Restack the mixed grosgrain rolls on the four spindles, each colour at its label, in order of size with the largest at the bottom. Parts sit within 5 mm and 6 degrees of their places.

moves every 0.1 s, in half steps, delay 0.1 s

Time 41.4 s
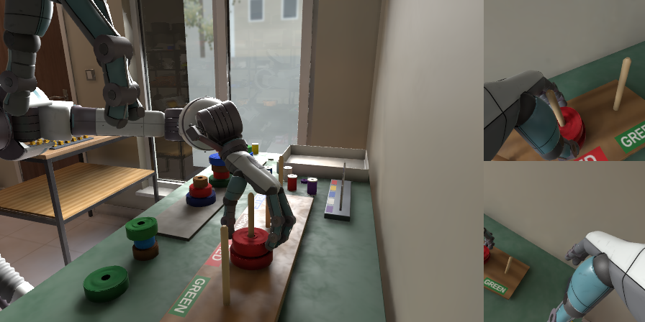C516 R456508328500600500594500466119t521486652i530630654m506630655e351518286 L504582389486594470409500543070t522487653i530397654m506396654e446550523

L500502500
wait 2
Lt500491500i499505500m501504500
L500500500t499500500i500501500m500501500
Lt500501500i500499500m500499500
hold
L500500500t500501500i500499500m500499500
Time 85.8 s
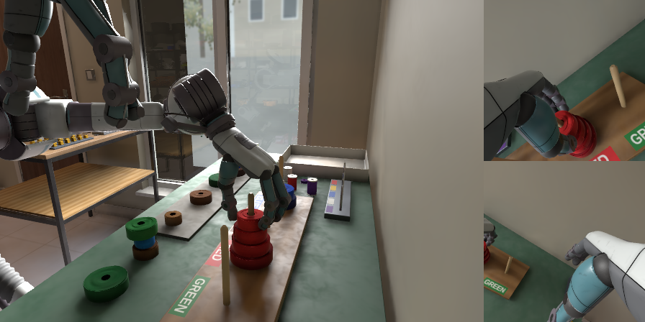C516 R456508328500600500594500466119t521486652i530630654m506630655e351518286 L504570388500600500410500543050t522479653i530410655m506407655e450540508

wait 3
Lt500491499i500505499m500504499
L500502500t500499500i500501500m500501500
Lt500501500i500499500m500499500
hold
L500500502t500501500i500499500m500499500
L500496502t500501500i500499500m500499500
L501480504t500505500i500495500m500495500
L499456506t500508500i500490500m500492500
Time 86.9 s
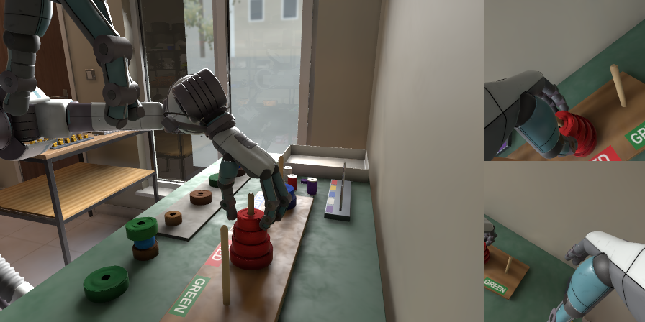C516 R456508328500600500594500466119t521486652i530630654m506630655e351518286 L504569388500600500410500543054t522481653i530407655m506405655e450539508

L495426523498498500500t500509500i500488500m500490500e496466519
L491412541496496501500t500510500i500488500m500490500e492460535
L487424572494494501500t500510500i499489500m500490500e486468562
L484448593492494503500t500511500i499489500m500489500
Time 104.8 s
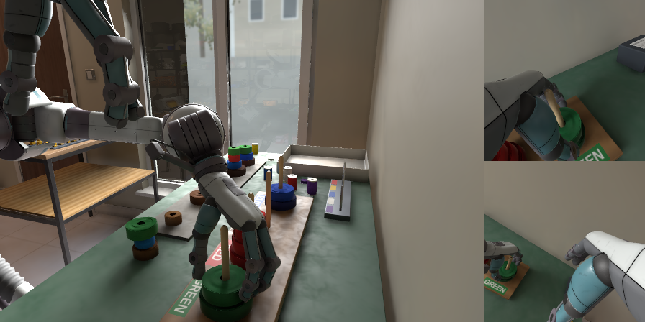C516 R456508328500600500594500466119t521486652i530630654m506630655e351518286 L493582357484595471413500549073t522490653i530397655m505396655e451552496

L497452504502500500500t500508500i500490500m500492500
L491418509t500509500i500489500m500490500e504454499
L484398514504500499500t500508500i500491500m500492500e504440501
L476384519504500498500t500504500e503432506
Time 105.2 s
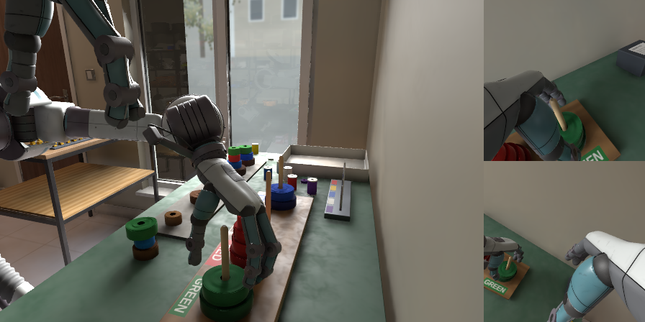C516 R456508328500600500594500466119t521486652i530630654m506630655e351518286 L492571358484595472413500549091t521498653i530386655m505386655e451544496

L469392526506500497500i500498500e501438508
L457418540507500495500e497448527
L440456554511500495500
L428498566513500494500
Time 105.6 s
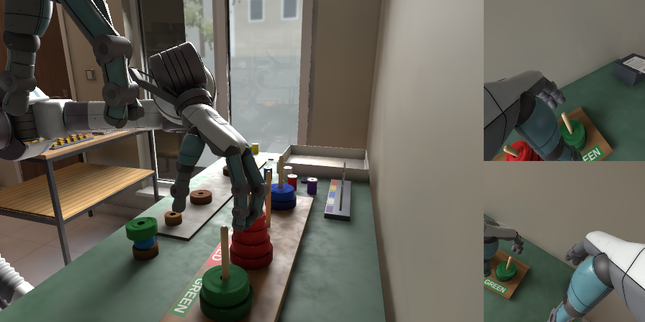C516 R456508328500600500594500466119t521486652i530630654m506630655e351518286 L485552364487596476413501549097t521501653i530383655m505383655e451534501

L421526573515500494500
L419548575515500494500e490500562
L419552573515500494500
L419554573515500494500
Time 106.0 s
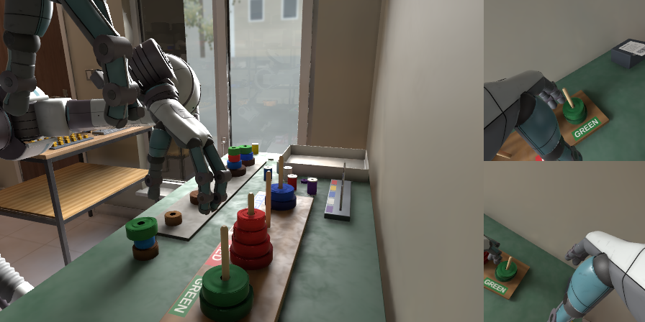C516 R456508328500600500594500466119t521486652i530630654m506630655e351518286 L470557379493599485412501548097t521501653i530383655m505383655e449534514

L418554571515500494500
L418554571515500494500e487506544
L422550570515500494500e487500542
L435542559514500496500e490500532
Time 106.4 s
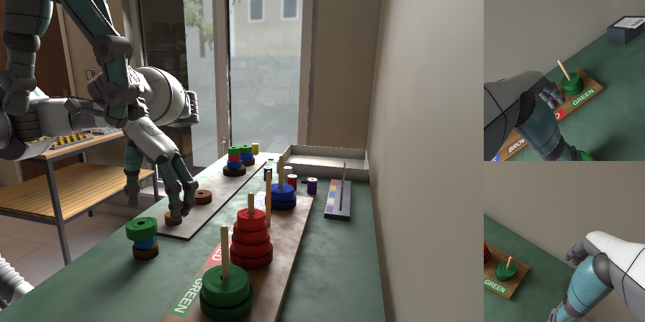C516 R456508328500600500594500466119t521486652i530630654m506630655e351518286 L454567394498600494412501548097t521501653i530383655m505383655e447536524

L453532542512500498500e495502521
L474520521e497498510
Le500500502
hold
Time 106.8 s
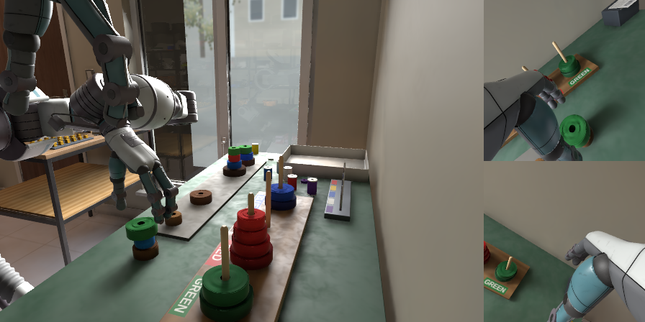C516 R456508328500600500594500466119t521486652i530630654m506630655e351518286 L446572402500600500412500548097t521501653i530383655m505383655e446536527

L500500500
hold
hold
L498518496t500498500i500501500m500501500
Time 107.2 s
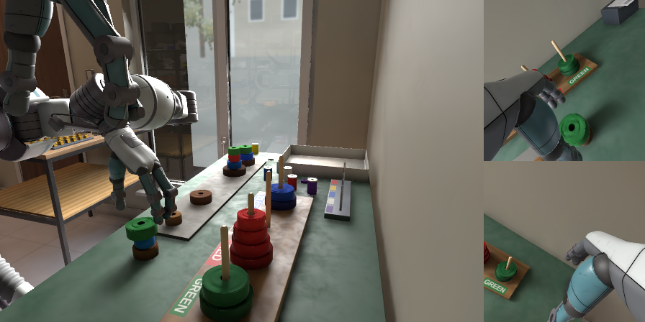C516 R456508328500600500594500466119t521486652i530630654m506630655e351518286 L446572402500600500412500548097t521501653i530383655m505383655e446536527

L497534492t500495500i500504500m500505500
L497544492t500492500i500507500m500508500
L499538494t500490500i500510500m500511500
L498528498t500489500i500511500m500511500
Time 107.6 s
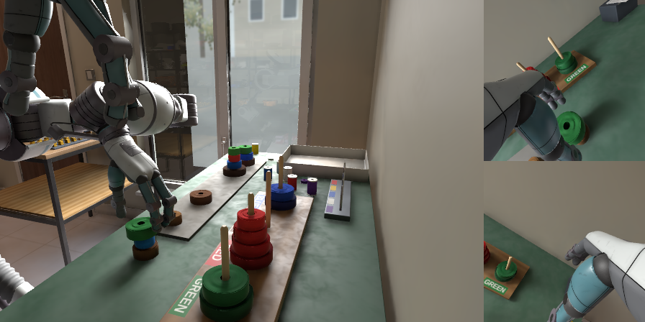C516 R456508328500600500594500466119t521486652i530630654m506630655e351518286 L446578401500600500412500548086t522495653i530389655m505389655e446540526

L498514500t500489500i500511500m500511500
L500504500t500490500i500511500m500511500
L500502500t500492500i500505500m500505500
Lt500503500i500505500m501500500
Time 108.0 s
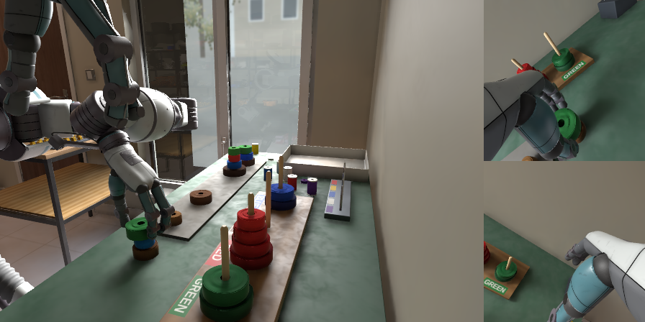C516 R456508328500600500594500466119t521486652i530630654m506630655e351518286 L446581400500600500412500548062t522484653i530402655m505402655e446541526

L500500500t500496499m501502499
L502490500t500489499i500507499m500505499e500488500
L505476495t501481498i500509499m500507499e501482496
L520454481i500509498e506474481
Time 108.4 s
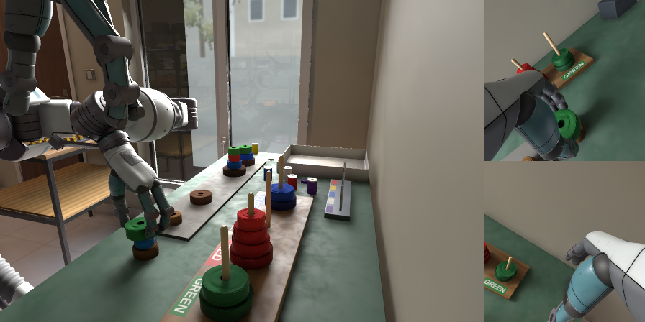C516 R456508328500600500594500466119t521486652i530630654m506630655e351518286 L446580400500600500412499548060t522484653i530404655m506402655e446539525

L538438465t501481497i500512498m500509498e510468466
L558434448t500481498e514466450
L570440435500500498500e515468442
L576448430t500482498e514472436
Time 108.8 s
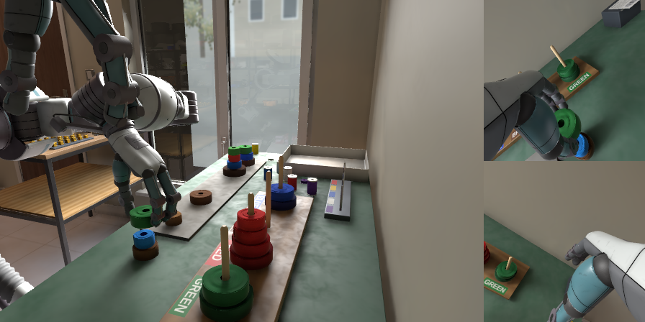C516 R456508328500600500594500466119t521486652i530630654m506630655e351518286 L456567391499600501412499548059t522483653i530405654m505403654e449533516

L578446430e512472434
L576448430e510474434
L578448430498502498500e509476426
L579448427e507476425
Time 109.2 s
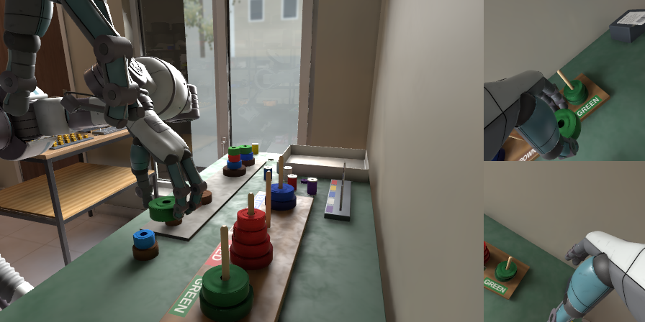C516 R456508328500600500594500466119t521486652i530630654m506630655e351517286 L469558378499600501412499548059t522483653i530405654m505403654e450527502

L579454427e504478421
L581464425e500474421
L579480427
L567498439
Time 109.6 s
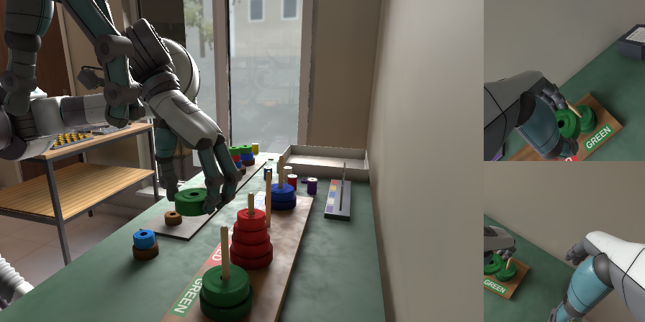C516 R456508328500600500594500466119t521486652i530630654m506630655e351517286 L485550364499600500413499549059t522483653i530405654m505403654e451523486

L549508455
L527508476
L511504493
hold
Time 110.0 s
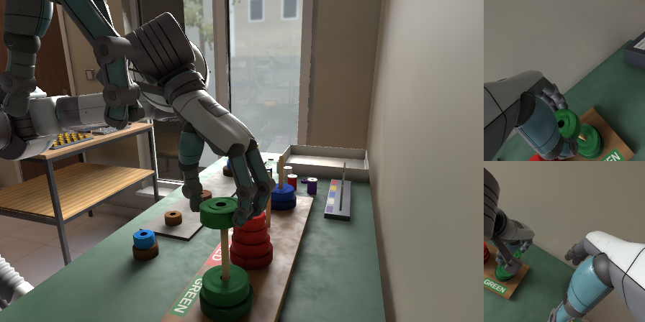C516 R457508327500600500594500466119t521486652i530630654m506630655e351518286 L493550356499600500413499549059t522483653i530405654m505403654e450524479

L498500502
hold
L500504500
L500512500
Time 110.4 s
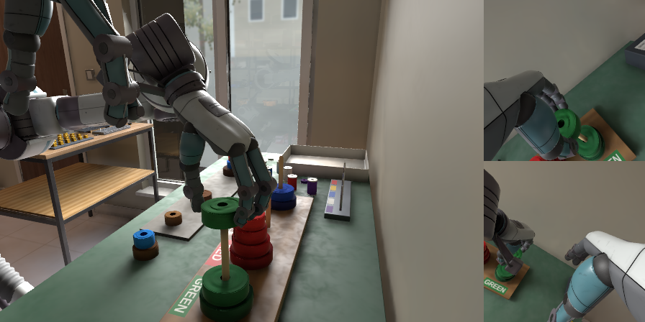C516 R456508328500600500594500466119t521486652i530630654m506630655e351518286 L493550356500600500413500549059t522483653i530405654m505403654e450524480

L500520502
L500526502
L500534500
L500546500e503520506
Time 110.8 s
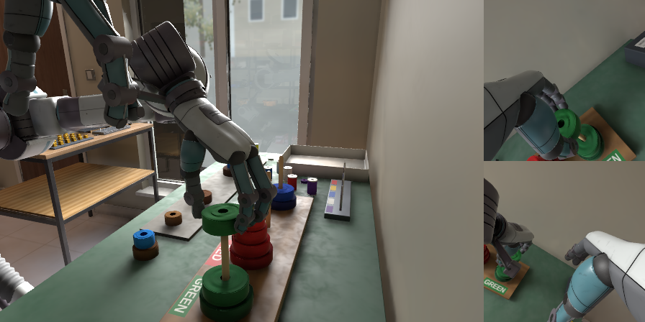C516 R456508328500600500594500466119t521486652i530630654m506630655e351518286 L493554356500600500413501549059t522483653i530405654m505403654e451527480

L500564500e503526508
L502580500e503536508
L500580500e503540506
L500568500e501536508
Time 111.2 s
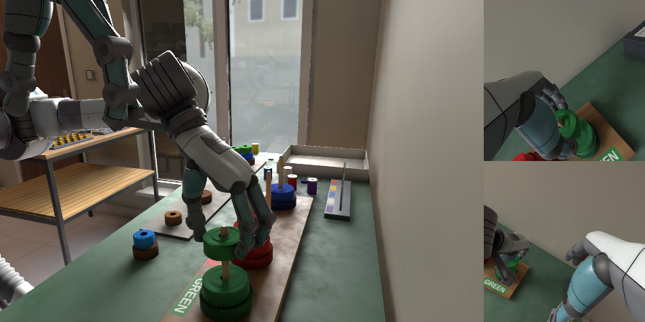C516 R456508328500600500594500466119t521486652i530630654m506630655e351518286 L493568356500600500413500549059t522483653i530405654m505403654e451534482

L498542500
L500526500
L500514500
L500506500
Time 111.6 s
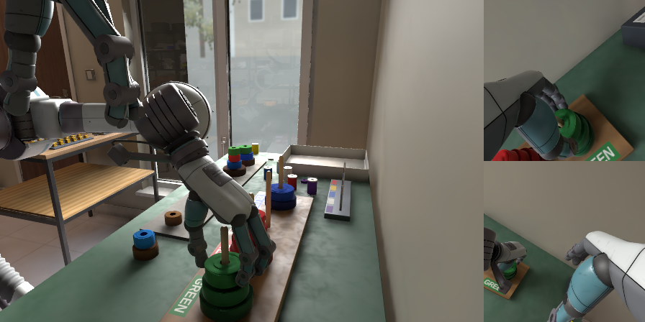C516 R456508328500600500594500466119t521486652i530630654m506630655e351518286 L493576356500600500413501549059t522483653i530405654m505403654e451537483

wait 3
Lt500490499i499506499m501504499
L500500500t499500500i500501500m500501500
Lt500501500i500499500m500499500
hold
L500500500t501500500i500499500m500499500
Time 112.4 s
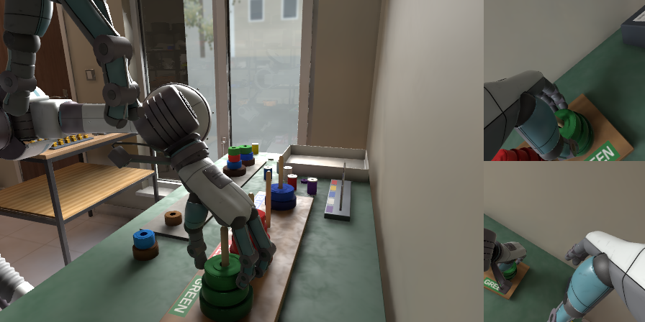C516 R456508328500600500594500466119t521486652i530630654m506630655e351518286 L493576356500600500413500549062t522485653i530403655m506402654e451537483

L500494500t500501500i500499500m500499500
L500476502t500504500i500494500m500495500
L501454510t500508500i500490500m500492500
L502432534500498500500t500509500i500488500m500490500e501464524
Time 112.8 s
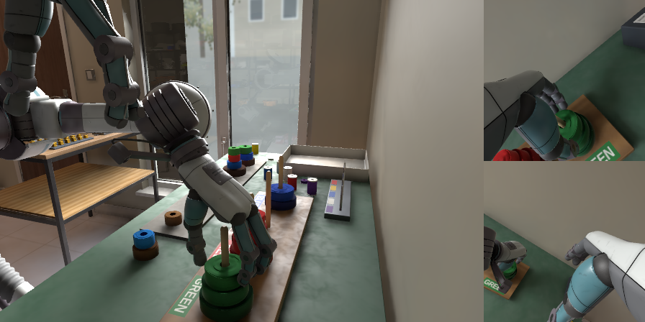C516 R456508328500600500594500466119t521486652i530630654m506630655e351518286 L493572357500600500413500549071t522489653i530398655m506397654e451536483

L502422562500496500500i500491500m500492500e500456548
L503426588500494500500t499503500m500495500
L505434600500494500500
L506446608500492502500
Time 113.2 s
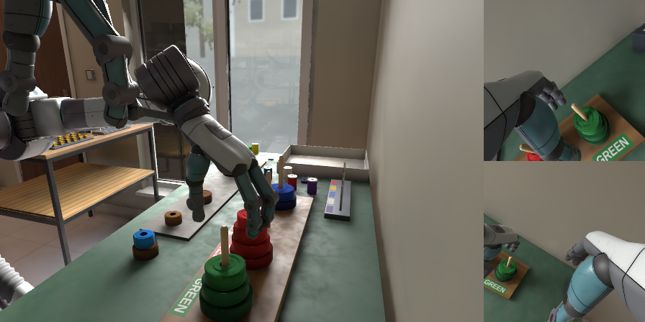C516 R456508328500600500594500466119t521486652i530630654m506630655e351518286 L494558372501600499411501546086t521495653i530389655m505389654e451529496

L506450608502492502500e489476586
L504466612502492502500e484480595
L503480617502492502500
L505496620500490502500
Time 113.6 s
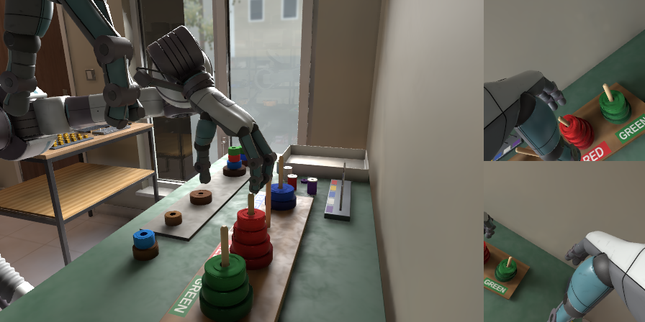C516 R456508327500600500594500466119t521486652i530630654m506630655e351518286 L495550394501600500409501541086t521495653i530389655m505389654e448526515

L505506620500490502500
L507510620500490502500e468510599
L505510620502492502500e462504600
L505508620502492500500
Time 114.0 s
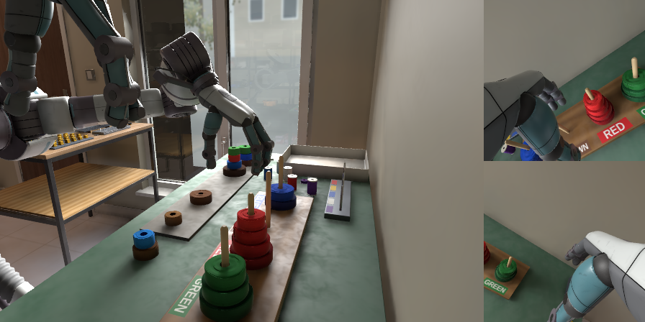C516 R456508328500600500594500466119t521486652i530630654m506630655e351518286 L496551418500600500406500535086t521495653i530389655m505389654e442528535

L503512619500490500500
L505514618500490502500
L505512618500492502500e447510589
L505514618502492502500e443506588
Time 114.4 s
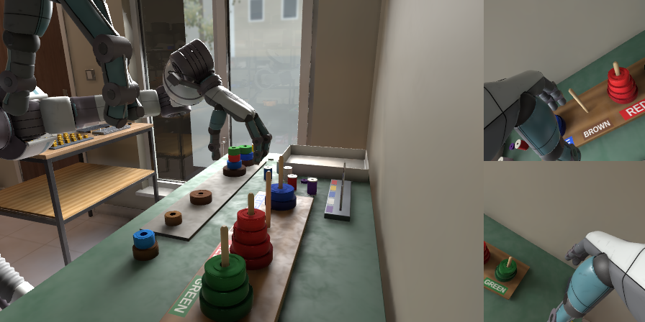C516 R456508328500600500594500466119t521486652i530630654m506630655e351518286 L498554445500600499404500528086t521495653i530389655m505389654e433532554

L505512618502490500500e440508584
L505512618500490500500e439510576
L505512620500492500500e435510575
L505512620500492502500e432504571
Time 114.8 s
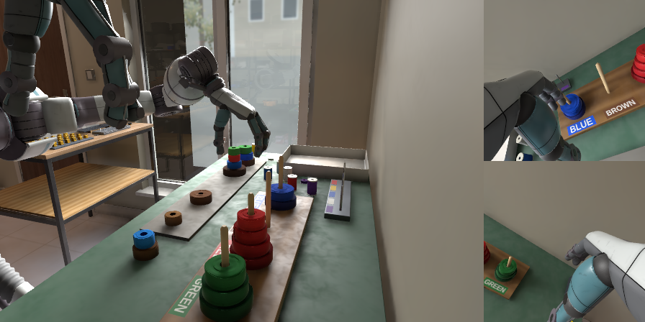C516 R456508328500600500594500466119t521486652i530630654m506630655e351518286 L499556466501600500403501523086t521495653i530389655m505389654e421533570

L505514618500490502500
L505512618500490500500
L505514618502490500500
L505512620502492500500
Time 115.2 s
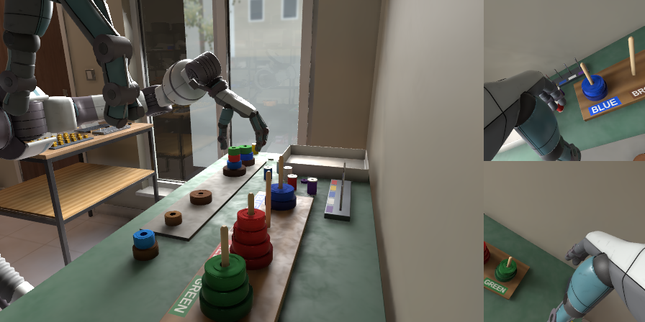C516 R456508328500600500594500466119t521486652i530630654m506630655e351518286 L500559490500600500401500516086t521495653i530389655m505389654e407535583

L505514618500492500500
L505514618500492500500
L505512618500490500500
L505512618500490500500
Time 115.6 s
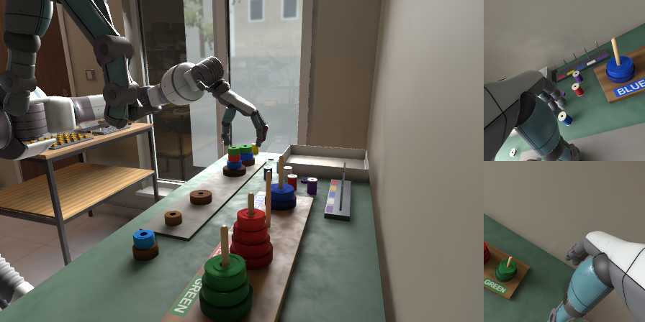C516 R456508328500600500594500466119t521486652i530630654m506630655e351518286 L501561513500600500401500511086t521495653i530389655m505389654e393536593

L505514620500490500500
L505516618500492500500
L505520618502492500500
L505524616502490500500
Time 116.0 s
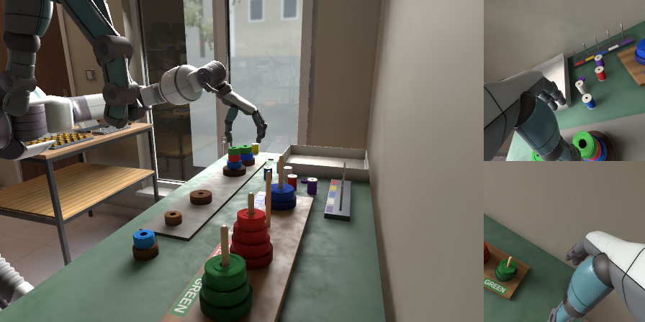C516 R456508328500600500594500466119t521486652i530630654m506630655e351518286 L502565537500600500400500505086t521495653i530389655m505389654e381535599

L504528612500490500500
L504526592500492500500e464502517
L502520566e475504511
L502510534e489504505
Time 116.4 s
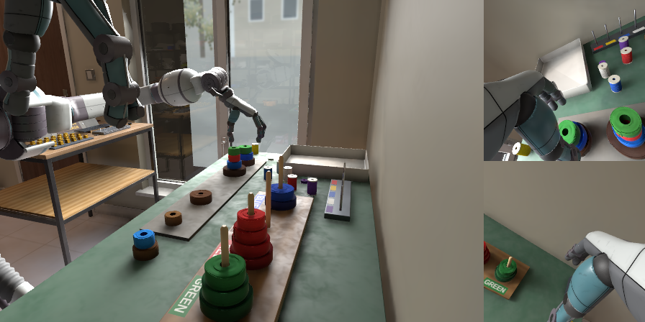C516 R456508328500600500594500466119t521486652i530630654m506630655e351518286 L503570556500600500400500500086t521495653i530389655m505389654e374535602

Le497500504
hold
hold
hold
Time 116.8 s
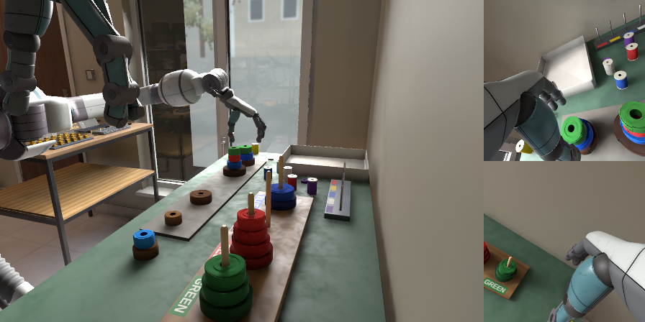C516 R456508328500600500594500466119t521486652i530630654m506630655e351518286 L503570558500600500400500500086t521495653i530389655m505389654e373535603

L499516496t500496500i500503500m500504500
L499532492500498500500t500493500i500507500m500507500
L497542492t500490500i500510500m500510500
L499538494t500489500i500511500m500511500
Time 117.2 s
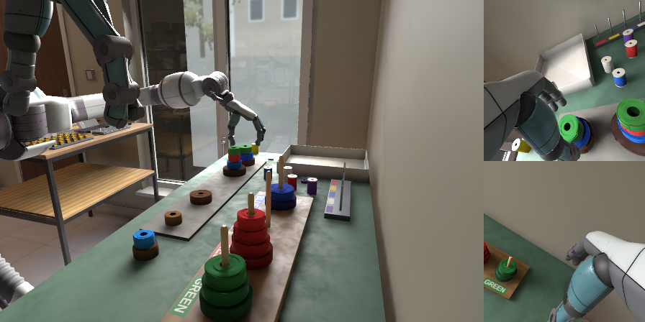C516 R456508328500600500594500466119t521486652i530630654m506630655e351518286 L503575557500600500400500499073t521489653i530395655m506396655e373536603

L500528498t500490500i500511500m500511500
L500516498t500490500i500511500m500511500
Lt500491500i500505500m500505500
Lt500503500i500505500m500501500
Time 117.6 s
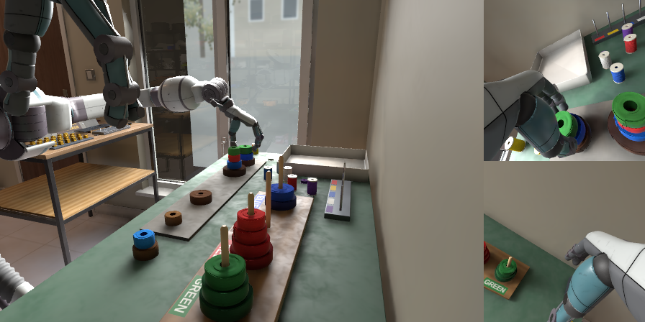C516 R456508328500600500594500466119t521486652i530630654m506630655e351518286 L503579556500600500400500499052t521480654i530408655m505406655e372536603

Lt500499499i500502499m500502499
L500500500t501492499i500506499m500505499
L500490498t501483497i499508498m500506498
L499474492t501483498i499509499
L498450472500502500500t501482497i499511498m501508498
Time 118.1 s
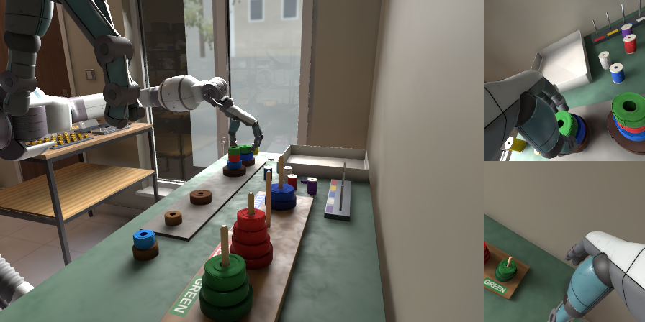C516 R456508328500600500594500466119t521486652i530630654m506630655e351518286 L503577556500600500400500499049t522478653i530410654m505408654e373536603

L500430450500504500500
L498426424500506500500i500511498
L496436406500508500500
L496458390500510500500
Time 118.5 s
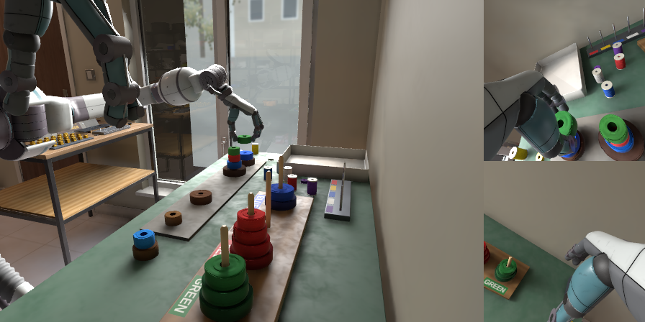C516 R456508328500600500594500466119t521486652i530630654m506630655e351518286 L502563542500600500400500502048t522478653i530410654m506408654e379536600

L496474386500510500500
L495484384500508502500e561498472
L495488384500508502500e562496468
L497488381500508500500e564494466
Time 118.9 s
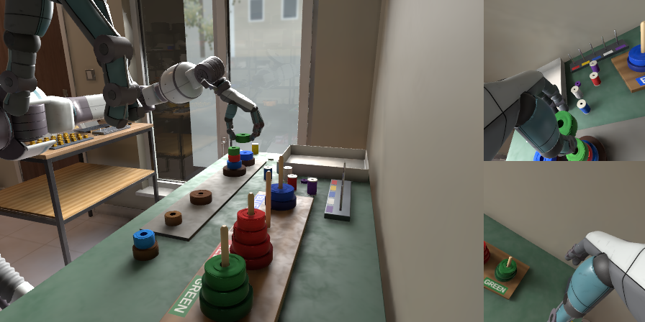C516 R456508328500600500594500466119t521486652i530630654m506630655e351517286 L501559519500600500400500508048t522478653i530410654m506408654e391535594

L495492380500510500500e567496459
L497490379500510500500e569496455
L495490382500510500500e567494453
L495490382498510500500
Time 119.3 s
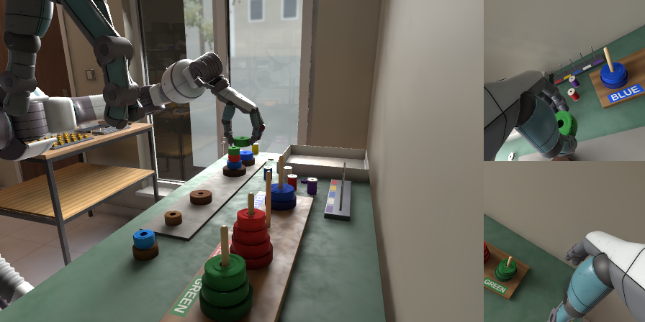C516 R456508328500600500594500466119t521486652i530630654m506630655e351518286 L500557495500600501401500515048t522478653i530410654m506408654e404535586

L495490382498508500500
L495492382500508500500
L497490381500510500500e568490435
L497490381500510500500e566488431
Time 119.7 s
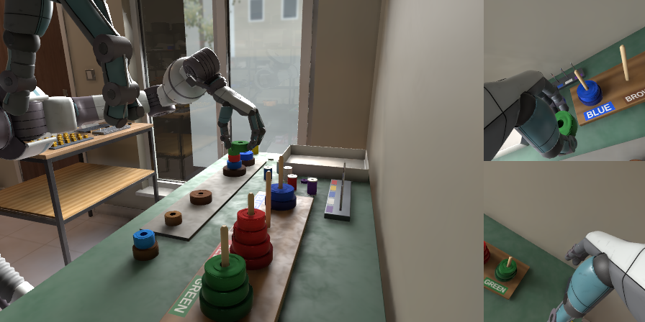C516 R456508328500600500594500466119t521486652i530630654m506630655e351518286 L499555472500600500402500521048t522478653i530410654m506408654e418534573

L495488382500510500500e564488429
L493488382498508500500e563494423
L495490382498508500500e560492420
L497490381500508498500e556488418
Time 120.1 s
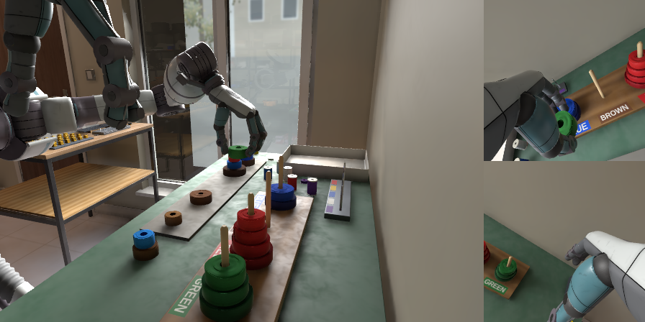C516 R456508328500600500594500466119t521486652i530630654m506630655e351518286 L498553448500600500404500527048t522478653i530410654m506408654e430532558

L495490382500510498500e553484413
L495488382500510498500
L495488382500510500500
L495490382500508500500
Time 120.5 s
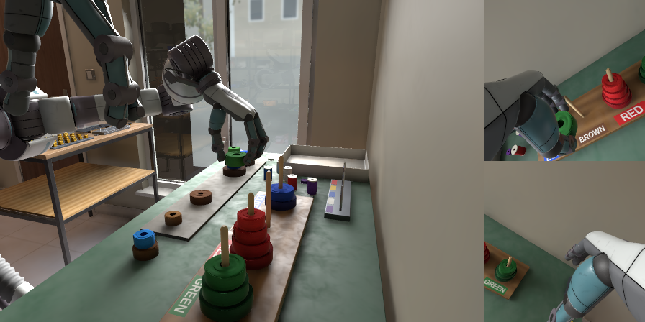C516 R456508328500600500594500466119t521486652i530630654m506630655e351518286 L496551424500600500406500533048t522478653i530410654m506408654e441529539

L495492382498508500500e538484402
L495492382498508498500
L495490382500510498500
L495492382500510498500
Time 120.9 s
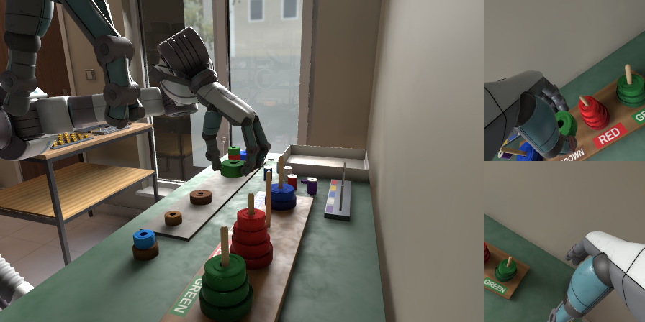C516 R456508328500600500594500466119t521486652i530630654m506630655e351518286 L495549401500600500408500539048t522478653i530410654m506408654e447527519

L495496382500510500500e520488401
L495500382498508500500e515488399
L495500382498508498500e511490398
L495502382498508498500e507494396
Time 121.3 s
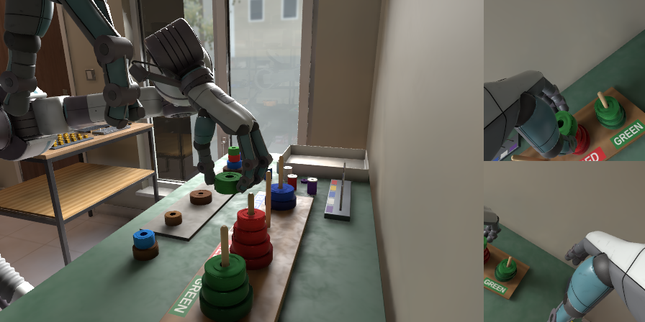C516 R456508328500600500594500466119t521486652i530630654m506630655e351518286 L494549377499600500410499544048t522478653i530410654m506408654e451525498

L496502386500510498500e503494395
L496506406500508498500e499498415
L497510432498506498500e499504442
L500506466
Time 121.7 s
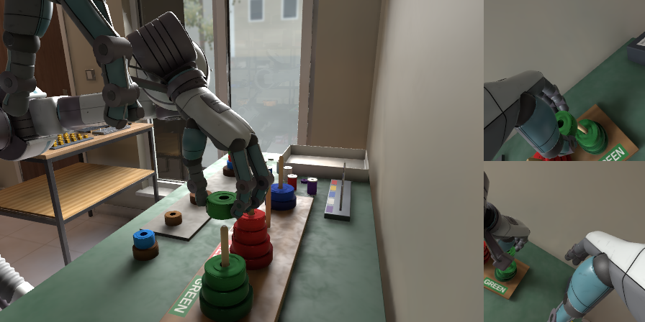C516 R456508327500600500594500466119t521486652i530630654m506630655e351518286 L493550357500600501413500549048t522478653i530410654m506408654e450524481

hold
hold
hold
hold
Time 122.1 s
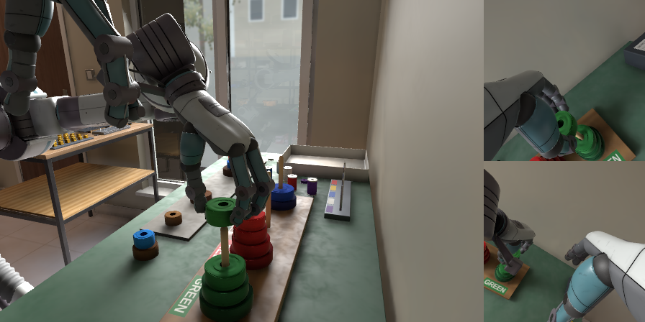C516 R456508328500600500594500466119t521486652i530630654m506630655e351518286 L493550356500600499413500549048t522478653i530410654m506408654e450524480

L500508500
L500516500
L500524502
L500528502
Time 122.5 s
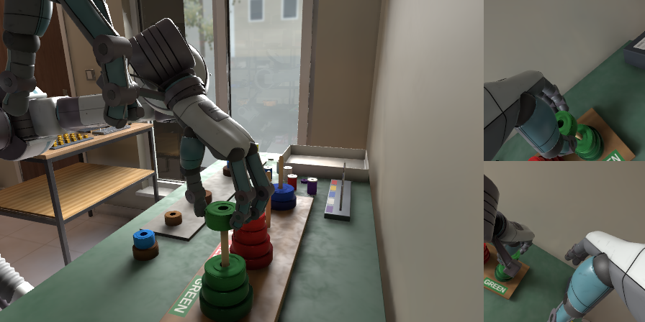C516 R456508328500600500594500466119t521486652i530630654m506630655e351518286 L493553356500600499413501549048t522478653i530410654m506408654e450526480

L500534500
L500540500
L500550500e502520504
L500556500e502522504
